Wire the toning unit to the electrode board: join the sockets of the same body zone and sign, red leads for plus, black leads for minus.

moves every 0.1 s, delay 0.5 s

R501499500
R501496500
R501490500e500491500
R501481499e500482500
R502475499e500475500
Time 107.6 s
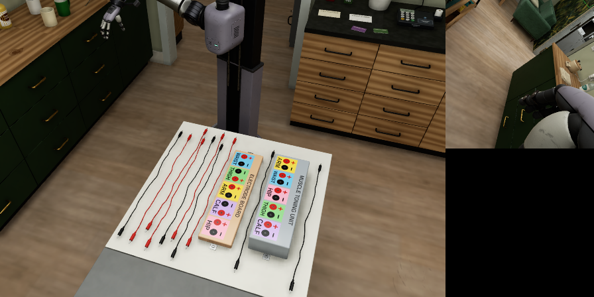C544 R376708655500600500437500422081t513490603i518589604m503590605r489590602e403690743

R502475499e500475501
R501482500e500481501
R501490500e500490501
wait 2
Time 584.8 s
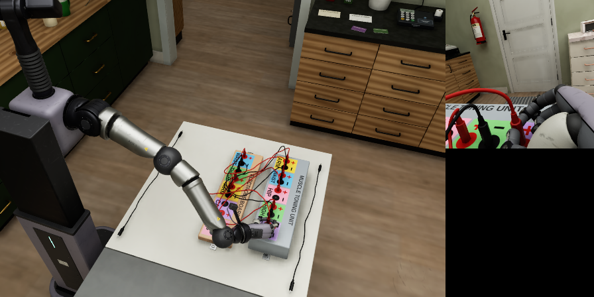C544 R539771445539546579591489461000t516530590i515547592m506538552r492537547e455719464

R497506499t501521487
hold
R498503500
R499498501500500500500
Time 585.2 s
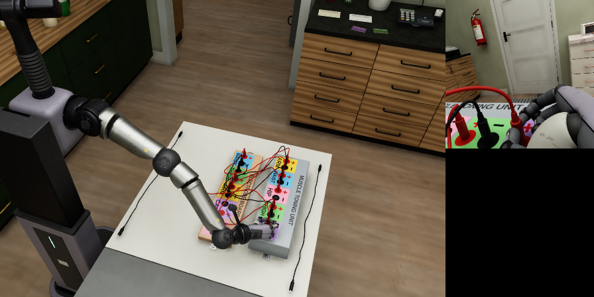C544 R539772445540546579591488461000t517530589i515547591m506538552r492537547e454720464

R499496502t500512494i503487491
Rt501500500i500499500
Rt500499500i500501500
Rt501498500i500502500
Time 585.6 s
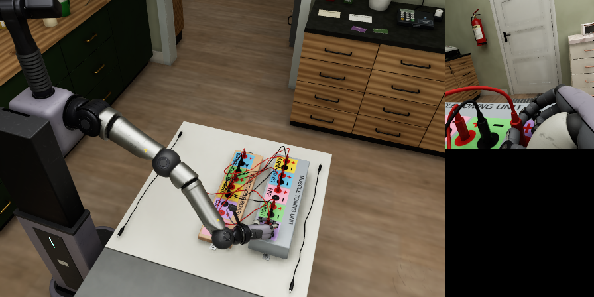C544 R539772445540546579591488461000t517530589i515547591m506538552r492537547e454721464

Rt500497499i500503499
Rt499495500i499506499m500499502r500499502
R499498501t498495500m500500505r500498505
Rt498498501m500500506r500498505
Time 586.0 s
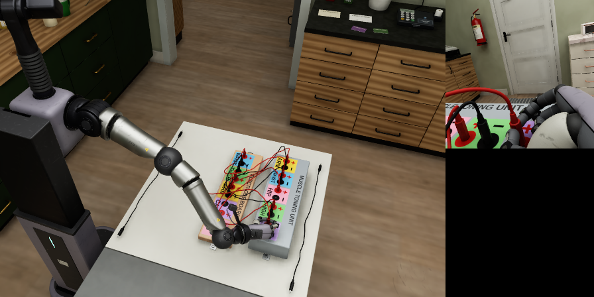C544 R539771445540546579591488461002t517528590i515548592m506538552r492537547e455719464

R499496501501499501500t499500501m500500505r500498505
R499493500502498505500m499500504r500499504
R499489500503498508500m499499504
R499488499503498509500r500500502
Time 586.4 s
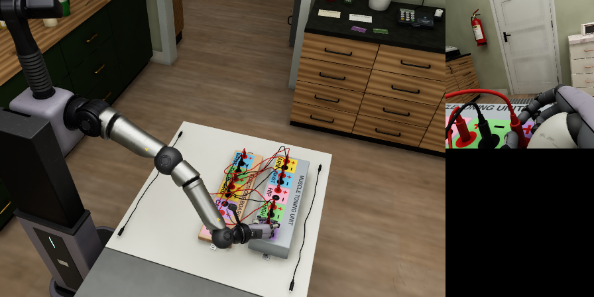C544 R539771445540546579591488461008t516524590i515553591m506537554r492536548e455718464

R499489500502498508500
R498494500501499505500
R499496501
hold
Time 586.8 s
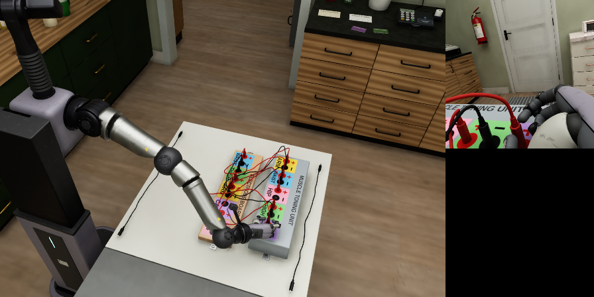C544 R539770445537546580592491462010t515523591i514556591m505537560r492534554e455718464

hold
hold
hold
hold
